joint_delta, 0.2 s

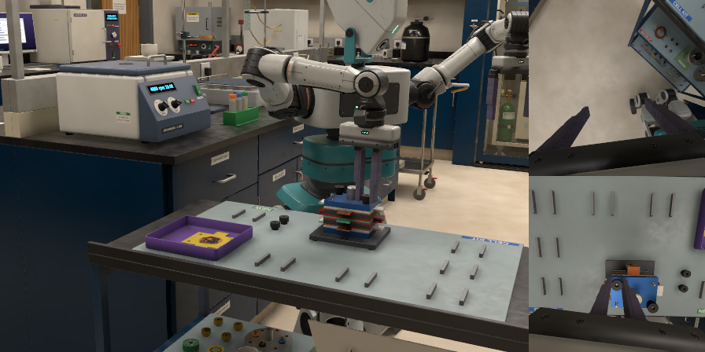R joints 119 36 -119 78 -65 84 91, 541 -253 125, 0 0 -100, -83 -56 0, 23. L joints -1 124 25 110 130 -96 31, 336 355 256, 0 0 -100, 0 -100 0, 128. Torso joints 263. Base. Camera 1742 -1033 521, -89 39 -24, 40 92 1

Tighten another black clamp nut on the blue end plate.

R520490466500523484778490 L500500500499501499500500 B500500500
